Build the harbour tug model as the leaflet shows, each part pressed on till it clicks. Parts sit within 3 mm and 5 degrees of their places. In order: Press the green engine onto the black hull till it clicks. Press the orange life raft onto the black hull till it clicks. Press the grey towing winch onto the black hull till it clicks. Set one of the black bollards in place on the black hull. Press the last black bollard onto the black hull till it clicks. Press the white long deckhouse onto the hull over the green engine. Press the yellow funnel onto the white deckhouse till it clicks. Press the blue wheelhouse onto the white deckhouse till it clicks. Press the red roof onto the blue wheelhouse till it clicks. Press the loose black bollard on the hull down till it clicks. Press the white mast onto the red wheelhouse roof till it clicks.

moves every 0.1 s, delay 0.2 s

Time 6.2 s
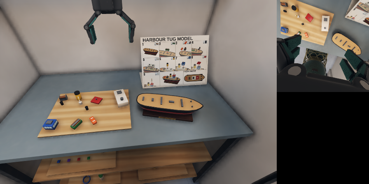C541 R478533362499600500599501510112e586467307

hold
R500498500
R500493500e500494500
R500487499e500486500
R499481499e500480500
R499477500e500479499
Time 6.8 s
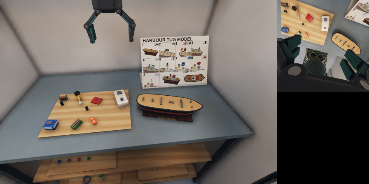C541 R478533362499600500599501510112e586468307

R500474500e499479498
R500478500e500480499
R500480500e500480500
R500481500e500480500
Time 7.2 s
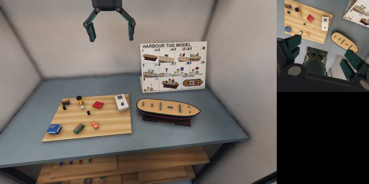C541 R479531362499600500599501510112e585468307

R499480500e500480500
R499479499e500480500
R500480500e500480500
R500481500e500480500
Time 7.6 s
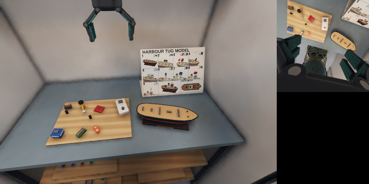C541 R478532362499600500599501510112e585468307

R500480500e500480500
R500480500e500480500
R499480500e500480500
R499480499e500480501
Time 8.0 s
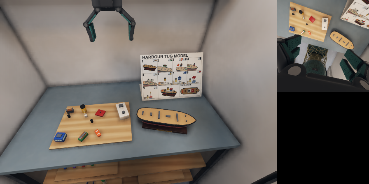C541 R479532362499600500599501510112e585468307

R500481499e500480501
R500484500e501480501
R500490500e500485502
hold
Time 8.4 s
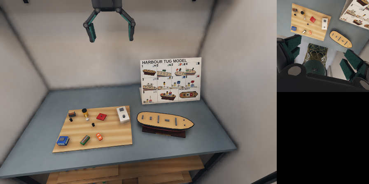C541 R478532362499600500599501510112e586468307

hold
hold
hold
hold
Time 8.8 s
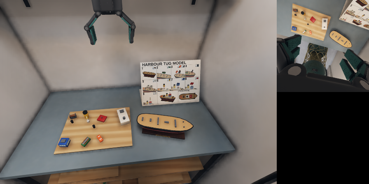C541 R478534362499600500599501510112e586467307

hold
R499500500500499500500
R497501500500498500500
R495504499500496500500e495499500
R493506499500493500500e493498500
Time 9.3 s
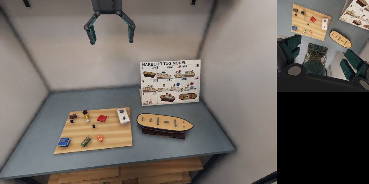C541 R478534362499600500599501511112e586467307

R491508498500490500500e491499501
R488510498500488500500e489499502
R487512498500486500500e488498502
R485513497500484500500e486498502
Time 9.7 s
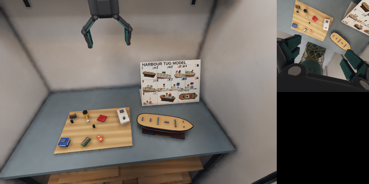C541 R475537362499600500597501523112e583466308

R483516496501483500500e484498503
R482518496501481500500e483498503
R481519496500479500500e481498503
R481521495500477500500e479499503
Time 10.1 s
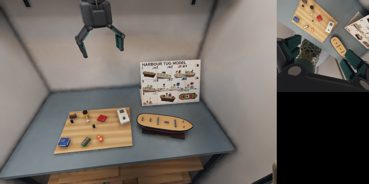C541 R468543360500600501588500547112e577466309

R480523494500476500500e478499502
R479524493500475500500e477499502
R479525493500474500500e476499502
R479526493500473500500e476500502
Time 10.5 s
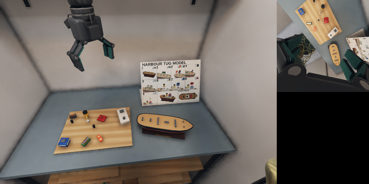C541 R459553358500600500566500575112e567465311

R479527492500472500500e475501502
R480528491500472500500e475501502
R481528491500472501500e475501502
R482528491500472501500e475501501
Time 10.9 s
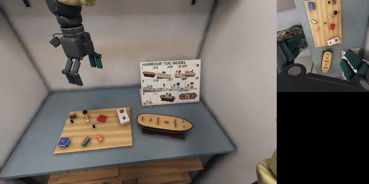C541 R450565355501600500530500596112e556465312

R483528490500472500500e474502501
R483528490500473500500e475503501
R484528490500473500500e476504500
R486527490500474500500e476504499
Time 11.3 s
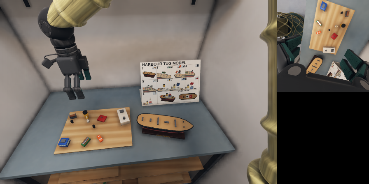C541 R442578351500600500487500599112e544466313

R487526490499475501500e477503499
R488525490499476501500e479503500
R490524490500477500500e480504500
R491522491500479500500e481504499
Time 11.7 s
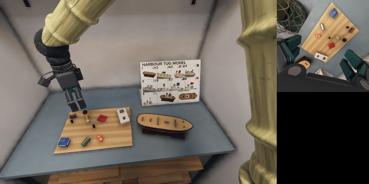C541 R436589346500600500450500586112e533468313

R492520492500481500500e483504499
R493518492500483501500e485504499
R494516493500485501500e487503498
R495514494500486500500e488503499
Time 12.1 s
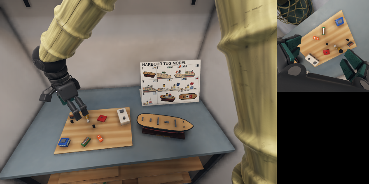C541 R432599343501600500425500566112e525470313

R495512495500488500500e490503499
R497509496500491500500e492502499
R498507496500494500500e494501499
R498505497500496500500e496501500
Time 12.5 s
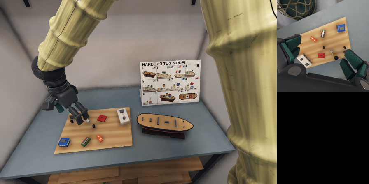C541 R430605340500600500413500550112e519472312

R499503499500497500500e498501500
hold
hold
R500508499500501501460
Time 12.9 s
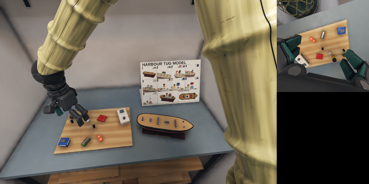C541 R429607339500600500410500545112e517472312

R500520499500501501460
R500532500499500500460
R500540500500500500460
R500545500500500500464
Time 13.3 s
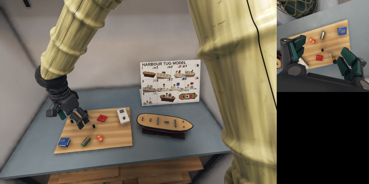C541 R429613339499600500411500545083e515474313

R500546499e482525520
R500545500e487528524
R500541500e490527524
R500531499e491521516
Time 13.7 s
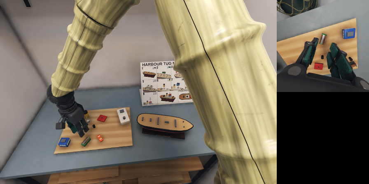C541 R429633339500600499411500545036e507483320

R500521499e491512507
R500510500e494505501
R500503500e498501500
Re500499499
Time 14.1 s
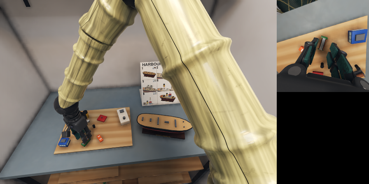C541 R429645339500600499411500545036e503492328

hold
R500500499
R500505497501500500500e498503502
R500510494e497507505
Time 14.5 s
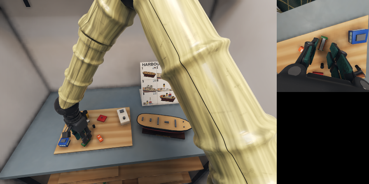C541 R429645339500600499411500545036e502493328

R500514495500499500500e498512509
R500516498e500515513
R500515500500500500500e501515514
R500510500e501511510
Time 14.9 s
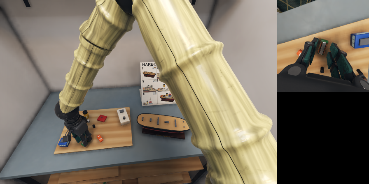C541 R429650337500600500410500544036e501496330

R500505500e501505505
Re500501501
hold
hold
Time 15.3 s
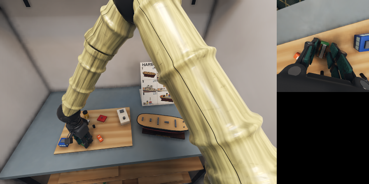C541 R429654338500600500411500545036e502501334

R500500499500500500464
hold
R500500500
hold
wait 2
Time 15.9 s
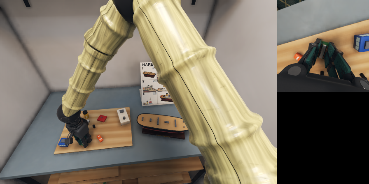C541 R429654337500600500411500545021e502501334

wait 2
R501489500
R505479501500501500500
R519474504500506500500
R533474507500511500500
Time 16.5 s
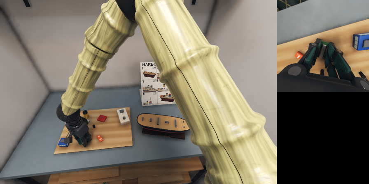C541 R430651337500600500411500545021e503499333

R542475509500514500500
R546478509500515500500
R547481509499516499500
R548482510499517499500
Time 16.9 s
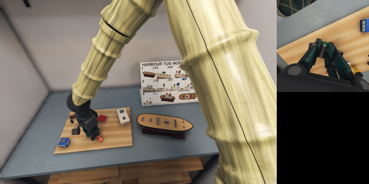C541 R444640341499600501419499559021e515488330

R548482511500517499500e539480490
R548483511500516499500e538482489
R548484511500516499500e537483487
R548486511500517499500
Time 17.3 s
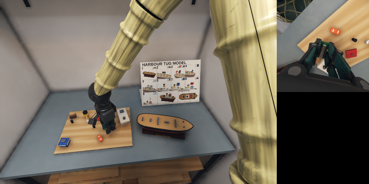C541 R466632345499600500437499578021e532478326

R549488510500517499500
R550491510500517499500
R551497511500517499500
R551501511500517499500
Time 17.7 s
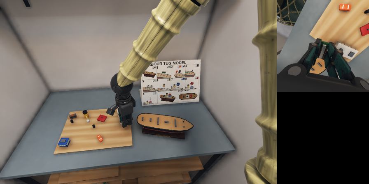C541 R487626350499600500458500591021e548471320

R550504511500517499500
R550505511500517499500
R551506511500517499500
R550507511501517499500
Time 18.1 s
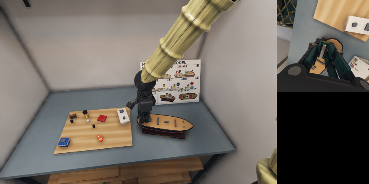C541 R509627354499600500483500599021e561468316

R548508511501517499500
R543509510500515499500
R532511507500511499500
R520513504500506499500
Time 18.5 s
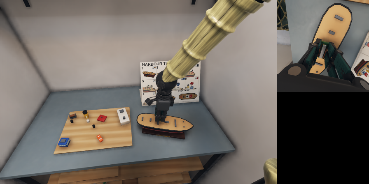C541 R531630359499600500509500600021e570468314

R508509502501503499500
hold
R500499500
hold
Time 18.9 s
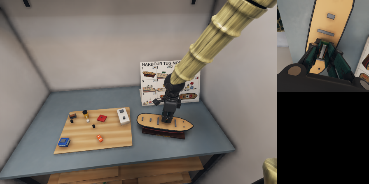C541 R539635360500600500518500598021e573470316

hold
R500501499499499500500
R501502497
R502502497
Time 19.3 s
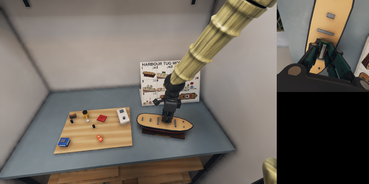C541 R539635361500600500517500598021e572470316

R501502497
R500503498
R500504499
R500505500
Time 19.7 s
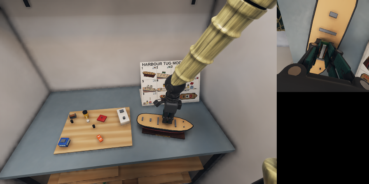C541 R539636359500600500517500599021e572470317

R500506500
R499507500
R499511500
R499514500
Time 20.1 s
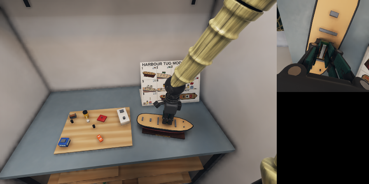C541 R540637360500600500517500599021e571471318

R499516500
R499517500
hold
hold
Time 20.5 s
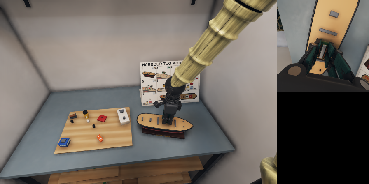C541 R539638360499600500517500599021e571472319

R499510500
R499505500
R499503501
hold
R498503501
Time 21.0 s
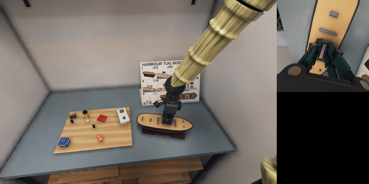C541 R539637359500600500517500599021e572471318

R498503500
R499503499
R500501498
R500499497
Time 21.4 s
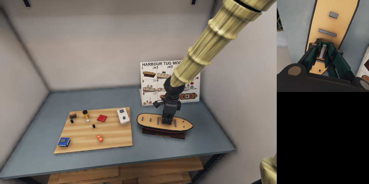C541 R539638360500600500517500599021e571471319

R501499497
R502499498
R503500499
R503500500
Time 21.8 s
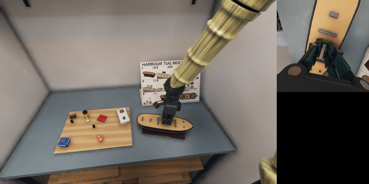C541 R539638359500600500517500599021e570471318

R502500501
R501500502
R500500502
R499500501
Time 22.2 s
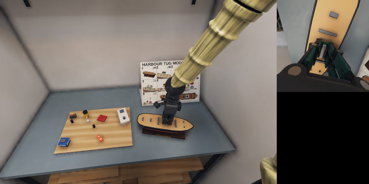C541 R539638359499600500517500599021e572472319

R499500500
hold
R501500499
hold
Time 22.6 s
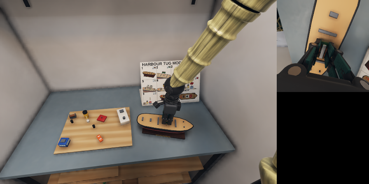C541 R539638360500600500517500599021e570472319

hold
R500502500
R501505500
R501506500
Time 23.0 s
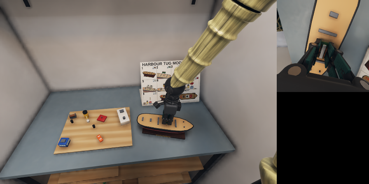C541 R539638359500600500517500599021e571472319

R501509500
R501511500
R501512500
R501513500
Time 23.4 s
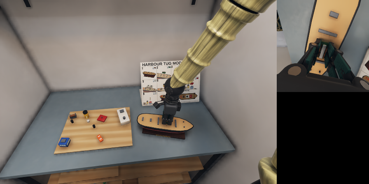C541 R539639360500600500517500599021e570472320

hold
hold
R501506500
R501499500500500500500
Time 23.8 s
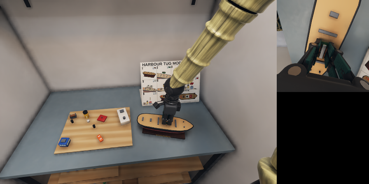C541 R539639360500600500517500599021e570472320

R501498500
hold
R500498500
hold
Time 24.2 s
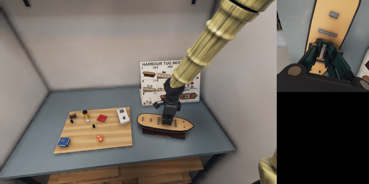C541 R539639359500600500517500599021e570471319

R500498500500500500513
R500499500
R500500500
hold
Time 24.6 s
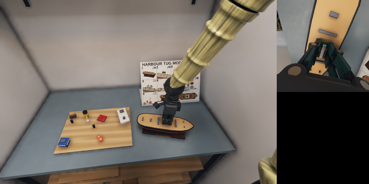C541 R539639359500600500517500599029e569472319

R500499500
R500490499e511496493
R498480499500499500500e518492485
R493474498500495500500e518490481
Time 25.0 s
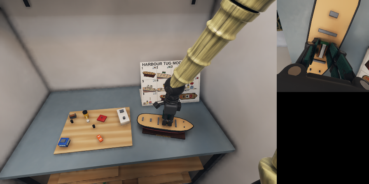C541 R540638359500600500517500599034e570472319

R487474497500490500500e514491483
R481483497500486500500e507495492
R478493497499483500500e501501501
R477498497499483500500e499503505
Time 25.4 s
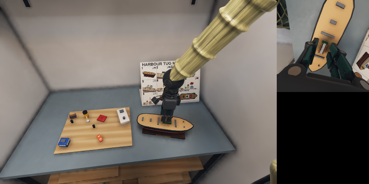C541 R535628359500600501506499600034e577468312

R477498496500483501500
R477498495500482501500
R477498495500482500500
R477499496500483500500
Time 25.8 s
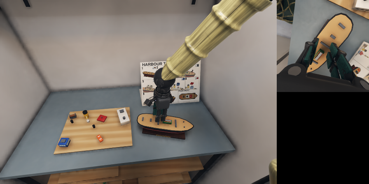C541 R525626357500600500480500598034e576468313

R477499496500483500500
R477500496500483501500
R477500495499483501500
R477500496499483500500
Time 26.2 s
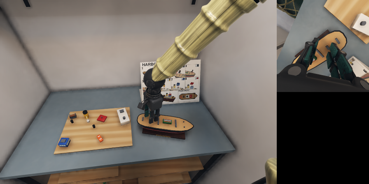C541 R515626355501600500455500589034e574470316

R477500496500483500500
R477501496500483501500
R477501495500483501500
R478501495500483500500
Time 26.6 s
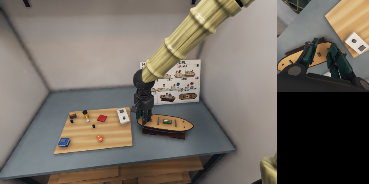C541 R505626353501600500433500574034e571473320

R477501496500482500500
R476502496500482501500
R477503496500483501500
R478503496500483500500
